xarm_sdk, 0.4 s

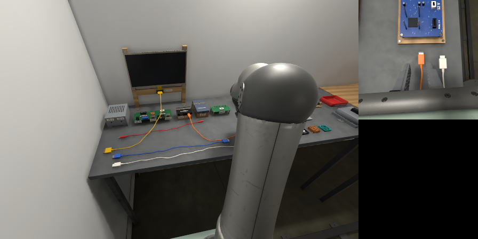R 476 -294 68, 4 -49 -87, -100 -8 0, 28. Base. Head -10 40. Camera 16 135 540, 75 -13 -64, -17 -99 0
arm.set_servo_cartesian([475.9, -294.4, 68.0, -180.0, -29.6, -85.5])
arm.set_gripper_position(220)
base.move(0.0, 0.0, 0.0)
head.move(-9.9, 40.1)

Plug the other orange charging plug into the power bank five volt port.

arm.set_servo_cartesian([470.6, -312.3, 26.2, -180.0, -29.6, -88.4])
base.move(0.0, -0.1, 0.0)
